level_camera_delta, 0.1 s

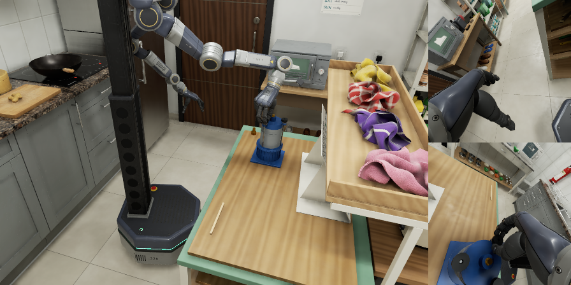R 231 623 1183, 0 100 0, -66 0 -75, 19, tips 15 29 124, 24 62 125, 6 64 126, -10 41 58, -21 41 52. L -115 858 1733, 0 100 0, -97 0 -26, 96, tips 15 12 123, 21 -106 124, 4 -106 125, -13 -107 122, -28 -104 102. Base. Camera 1655, 1 53 85, 100 -2 0

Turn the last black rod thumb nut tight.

R499501501500471500502t501498500i500502500m500501500r500499501l500499501 L500500500500500500500 B500500500
